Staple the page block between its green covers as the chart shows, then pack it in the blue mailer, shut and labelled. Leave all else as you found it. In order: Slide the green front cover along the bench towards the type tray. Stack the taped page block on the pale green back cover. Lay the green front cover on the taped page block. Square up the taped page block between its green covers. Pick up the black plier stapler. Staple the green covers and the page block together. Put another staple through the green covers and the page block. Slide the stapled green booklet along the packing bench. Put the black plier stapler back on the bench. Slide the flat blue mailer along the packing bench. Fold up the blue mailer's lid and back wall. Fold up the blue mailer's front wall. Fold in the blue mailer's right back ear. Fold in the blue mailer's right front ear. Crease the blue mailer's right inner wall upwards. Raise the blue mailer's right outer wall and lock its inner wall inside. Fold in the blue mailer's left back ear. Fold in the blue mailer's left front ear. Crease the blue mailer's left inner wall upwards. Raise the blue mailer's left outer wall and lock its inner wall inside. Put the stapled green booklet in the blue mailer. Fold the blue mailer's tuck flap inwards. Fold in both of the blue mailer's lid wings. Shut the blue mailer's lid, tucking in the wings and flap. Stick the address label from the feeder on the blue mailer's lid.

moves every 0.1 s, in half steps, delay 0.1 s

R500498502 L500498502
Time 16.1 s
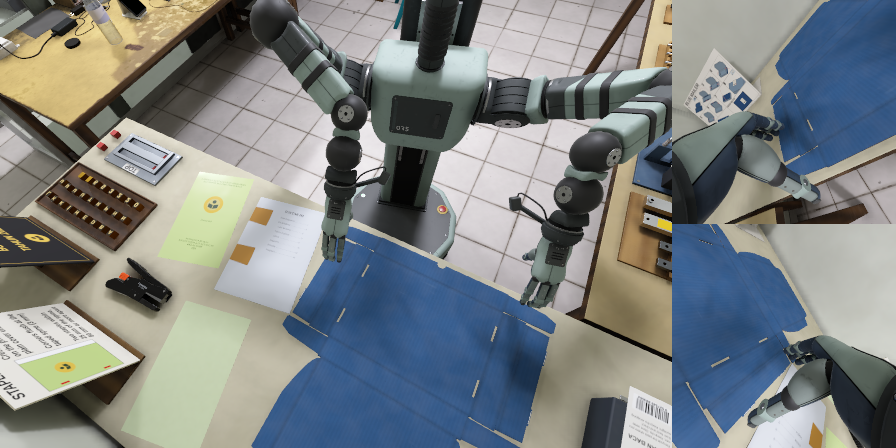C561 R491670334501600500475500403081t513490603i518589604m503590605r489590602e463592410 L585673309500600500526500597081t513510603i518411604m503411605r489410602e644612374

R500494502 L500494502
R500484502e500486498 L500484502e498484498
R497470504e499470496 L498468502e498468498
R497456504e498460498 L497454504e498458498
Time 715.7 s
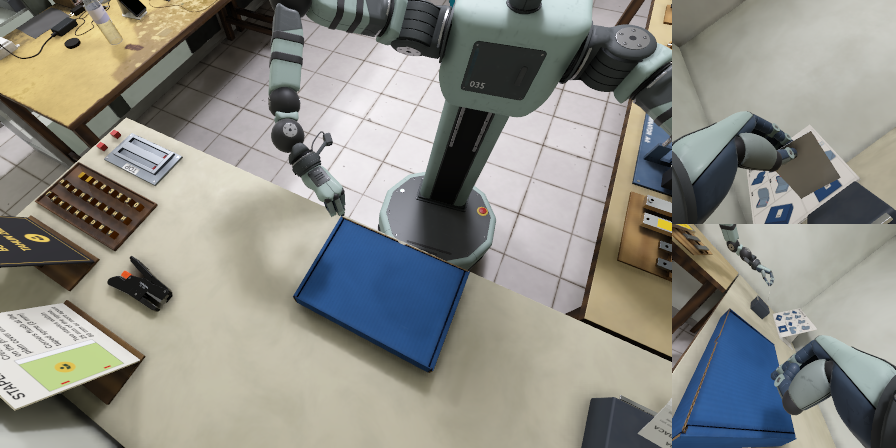C561 R490662346525591466555458428000t518537568i515539604m505536562r492534556e468596442 L629657252431547445524587543000t513462603i518454605m504452605r489449601e674633347

L419494545
L403494559504498499500t501492497m500503498
L403498557504498499500t501490496i499508497m500504498
L401498557504498499500t501489496i499509497r500501500
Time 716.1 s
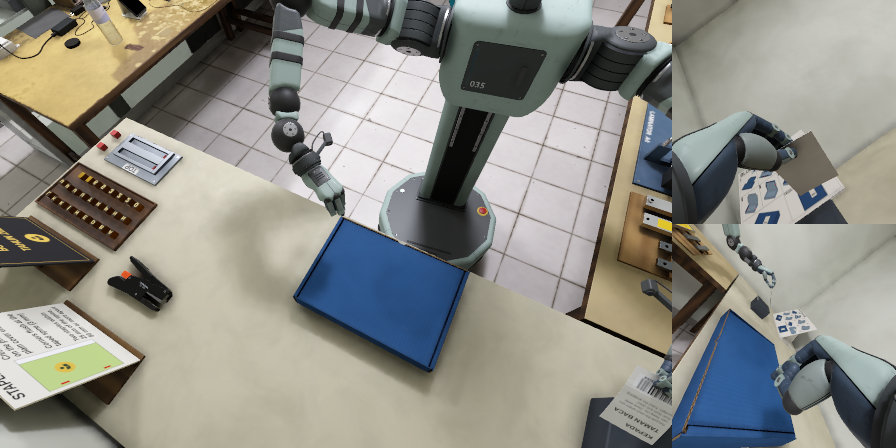C561 R490662347525591466555458428000t518537568i515539604m505536562r492534556e468596442 L613656261432548445524586546000t513462603i518454605m504452605r489449601e677624349

L399498556506498501500t501488495i499510496
L401496557506498501500
L401496557504498501500
L401496557504498499500t501491496i499508496
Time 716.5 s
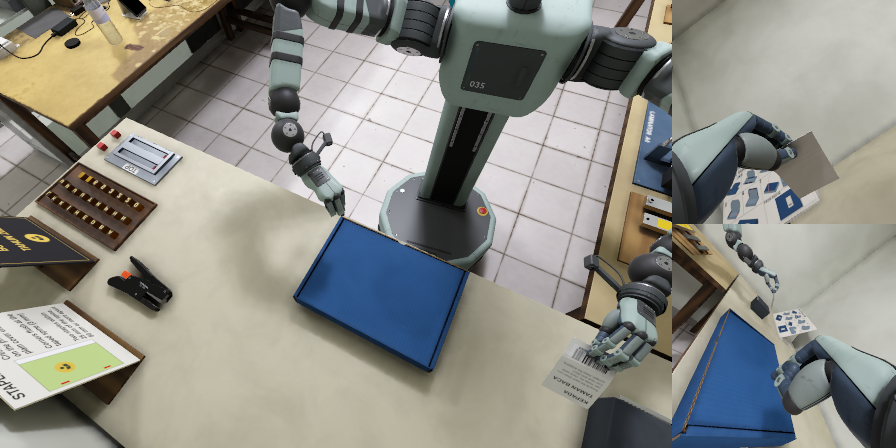C561 R490662347525591466555458428000t518537568i515539604m505536562r492534556e468596442 L592656273433550446523584550000t513461603i518454605m504452605r489450601e675619347

L399496556504498499500t501493497i499507497m500503498
L401496555504498501500
L403496555504498501500t501493498m500503499
L403496557504498501500
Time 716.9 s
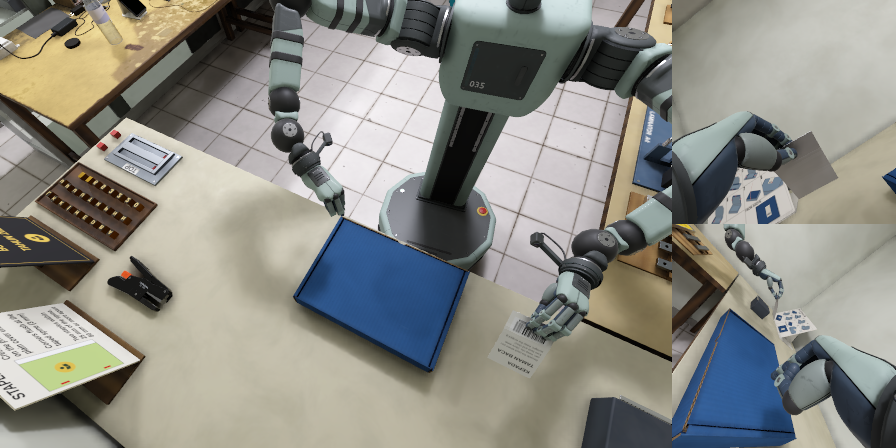C561 R490662347525591466555458428000t518537568i515539604m505536562r492534556e468596442 L570655284434553446522582553000t513462603i517454605m504452604r489450601e664617342

L403496557504498501500e426508479
L403498555504498501500e422512483
L401498557504496501500e413512484
L403496555504496501500e412512492
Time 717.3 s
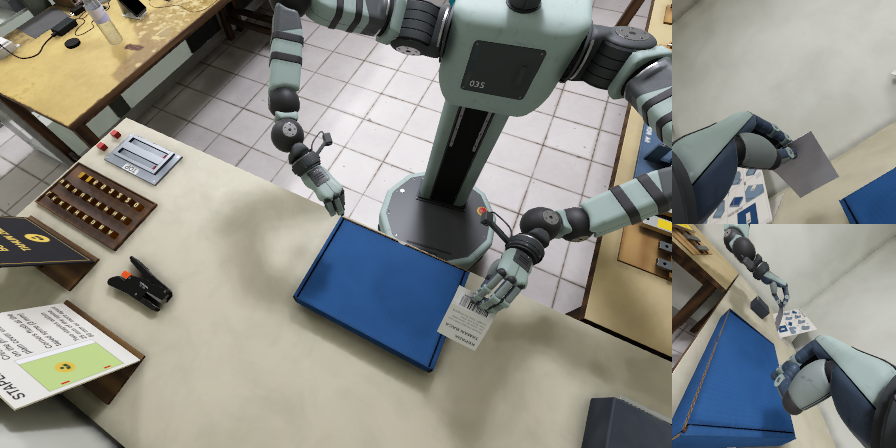C561 R490662347525591466555458428000t518537568i515539604m505536562r492534556e468596442 L549655296435554447521580556000t513462604i517454605m504452605r489450601e649618338

L405496555504498499500e417512498
L421504547
L438514538
L449518531
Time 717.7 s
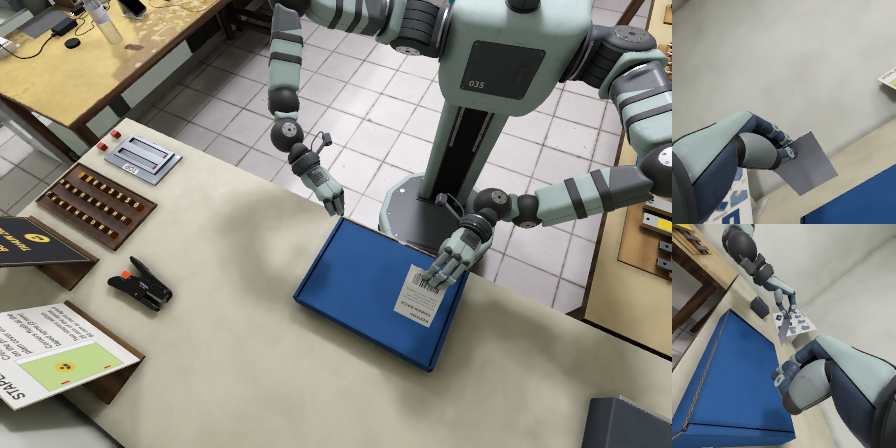C561 R490662347525591466555458428000t518537568i515539604m505536562r492534556e468596442 L529657308437556447521579558000t513462604i517454605m504452605r489450601e628621337

L449520531
L449518533
L447518533
L449520533e449534517
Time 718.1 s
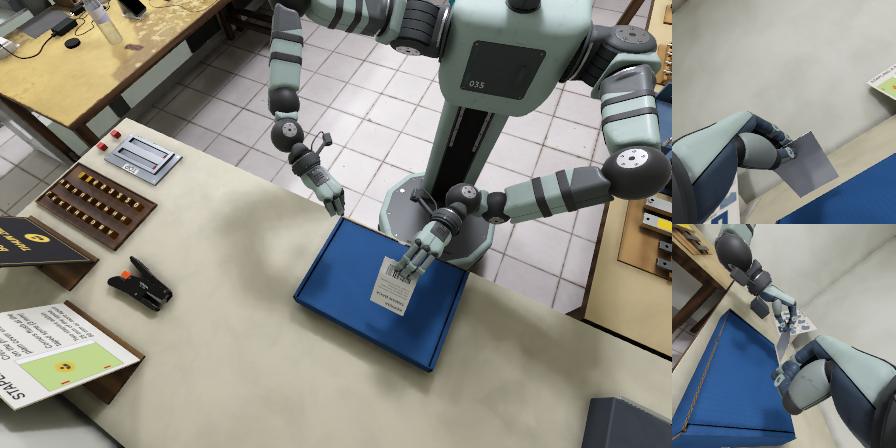C561 R490662347525591466555458428000t518537568i515539604m505536562r492534556e468596442 L518660313436556447521579558000t513462604i517454605m504452605r489450601e618624339

L451518531
L471510520
L491502509
hold
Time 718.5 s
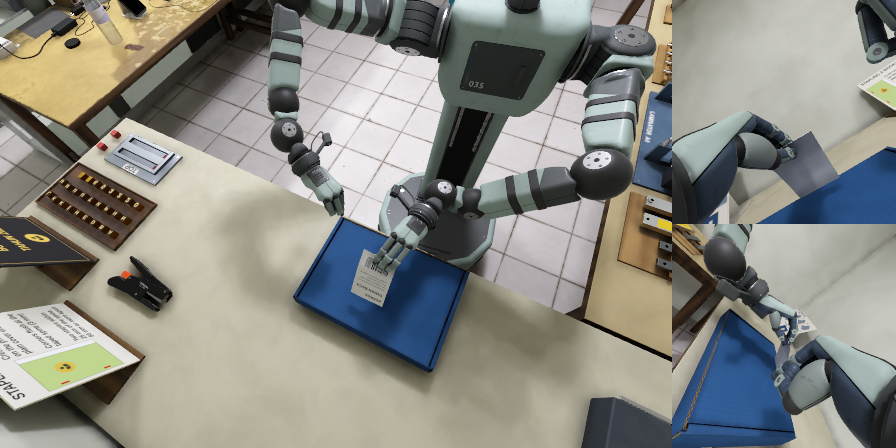C561 R490662347525591466555458428000t518537568i515539604m505536562r492534556e468596442 L509664319436556447521579558000t513462604i517454605m504452605r489450601e609629342

hold
hold
hold
L504498501
L504498499
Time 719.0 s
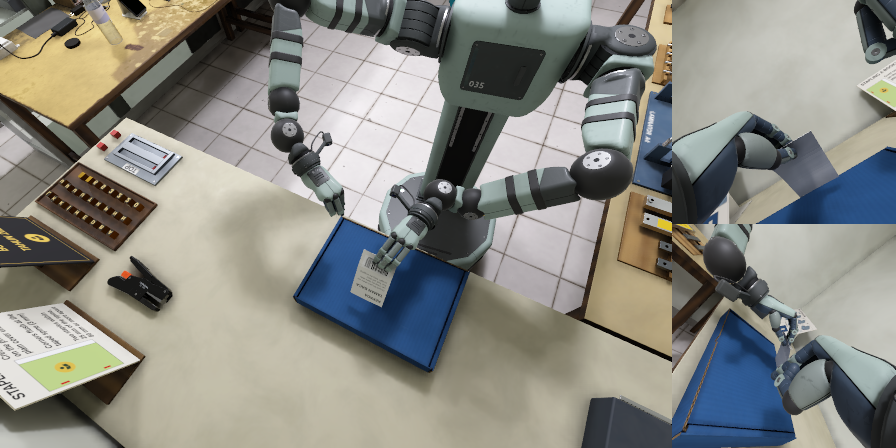C561 R490662347525591466555458428000t518537568i515539604m505536562r492534556e468596442 L510664319436556447521579558000t513462604i517454605m504452605r489450601e608629342

hold
L504498501
hold
hold
R502510472502500502500 L501516504
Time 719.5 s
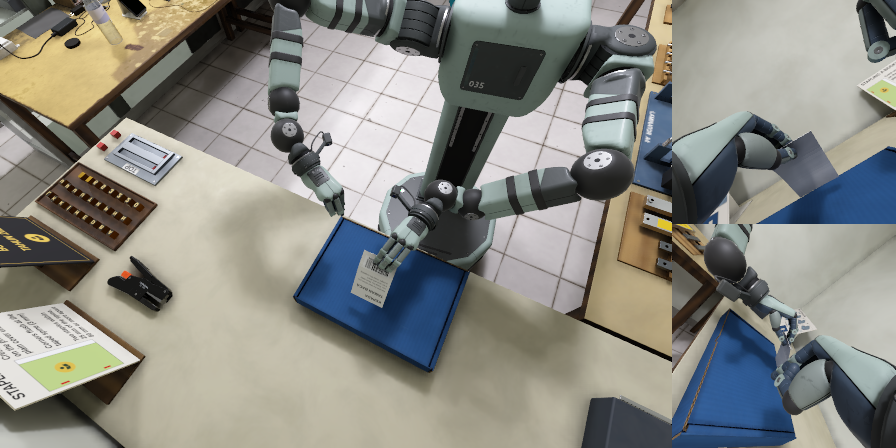C561 R490662347525591466555458428000t518537568i515539604m505536562r492534556e468596442 L510664318436556447521579558000t513462604i517454605m504452605r489450601e609629342

R502522442 L503534508
R504528428504500503500 L507536511
R504528428 L510530516
R504526432502500502500 L511524520
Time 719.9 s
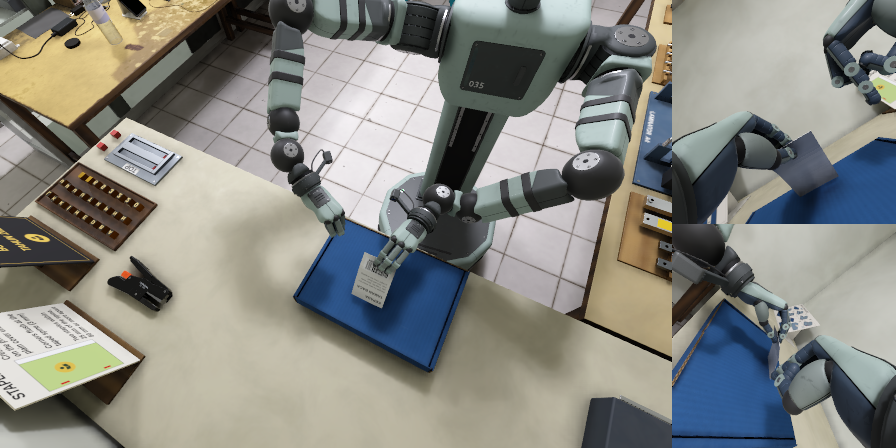C561 R490667334524592468555460427000t518537568i515539604m505536562r492534556e470597430 L510670320436556447521579558000t513462604i517454605m504452605r489450601e606631344

R503526434 L511522524
R504526432502502502500 L511524520
R505526434502502502500 L510526518
R517522454 L510526514
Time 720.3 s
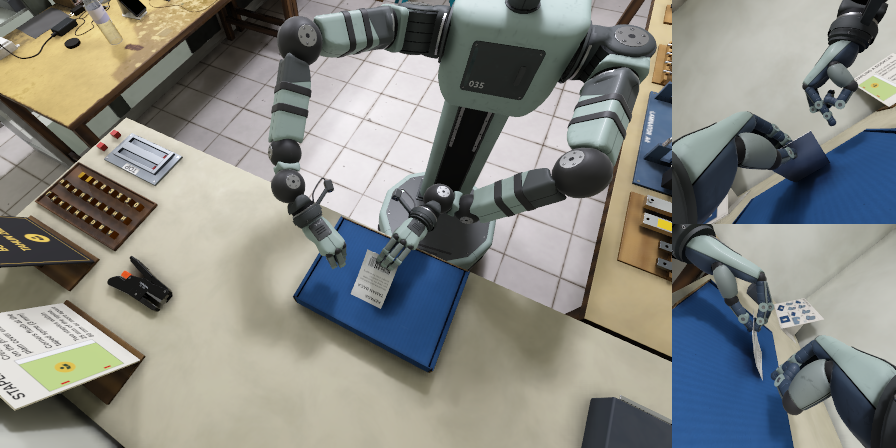C561 R490673319523593470556462426000t518537568i515539604m505536562r492534556e474604414 L512676324436556447521579558000t513462604i517454605m504452605r489450601e603632345

R529518478 L510526516
R534514487 L508528515e488524510
R534516489 L506528513e495530509
R534518487 L505518505e495522505
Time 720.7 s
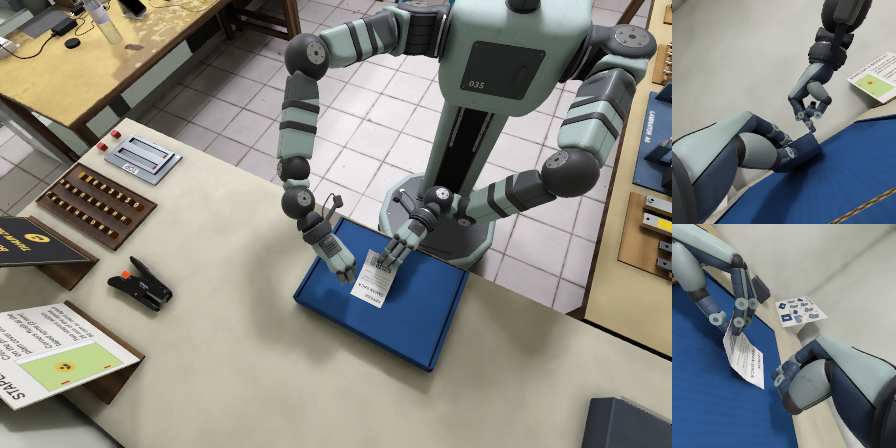C561 R496677314523593470556462426000t518537568i515539604m505536562r492534556e477608407 L513682326437556447521579558000t513462604i517454605m504452605r489450601e599634348

R532518488
R519508493
L504500503
hold
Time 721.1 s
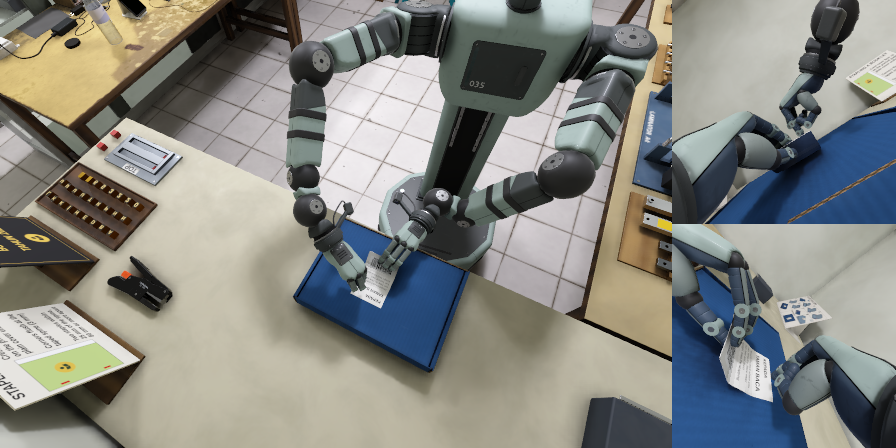C561 R501680311523593470555462426000t518537568i515539604m505536562r492534556e479610403 L514684326437556447521579558000t513462604i517454605m504452605r489450601e599636348

L504498503500500502500
R504498503
hold
L502498502
